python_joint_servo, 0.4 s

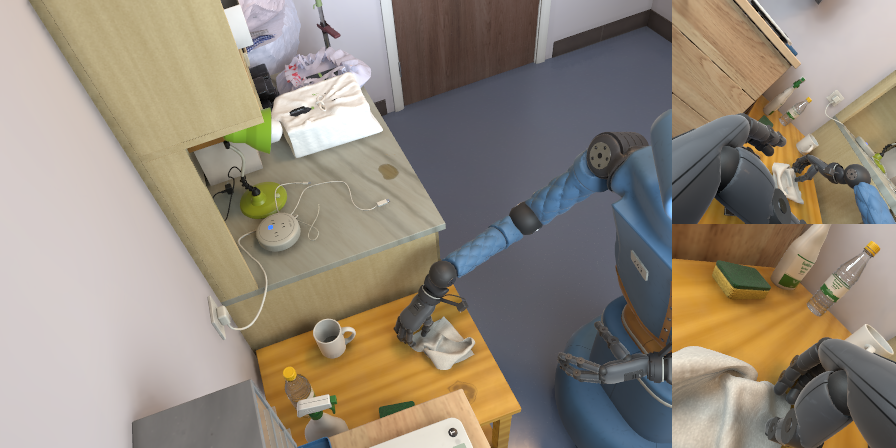R joints 41 23 -24 84 25 -58 7, 669 -237 521, 3 1 -100, 97 24 4, 25, tips 17 26 124, 25 68 125, 6 68 125, -15 69 121. L joints -28 12 -26 141 17 -17 62, 355 20 705, 32 -94 -13, -94 -33 12, 96, tips 17 13 122, 29 -106 124, 6 -107 125, -18 -107 121. Torso joints 133. Camera 857 520 1914, -5 -67 -74, -94 28 -19
right.servo_j([0.713, 0.403, -0.423, 1.462, 0.444, -1.005, 0.115])
right.gripper.move(0.025)
right.move_thumb(0.017, 0.026, 0.124)
right.move_index(0.025, 0.068, 0.125)
right.move_middle(0.006, 0.068, 0.125)
right.move_ring(-0.015, 0.069, 0.121)
left.servo_j([-0.490, 0.209, -0.462, 2.462, 0.305, -0.295, 1.084])
left.gripper.move(0.096)
left.move_thumb(0.017, 0.013, 0.122)
left.move_index(0.029, -0.106, 0.124)
left.move_middle(0.006, -0.107, 0.125)
left.move_ring(-0.018, -0.107, 0.121)
torso.move(0.133)

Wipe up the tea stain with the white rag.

right.servo_j([0.711, 0.400, -0.425, 1.447, 0.443, -0.990, 0.111])
right.move_ring(-0.014, 0.069, 0.121)
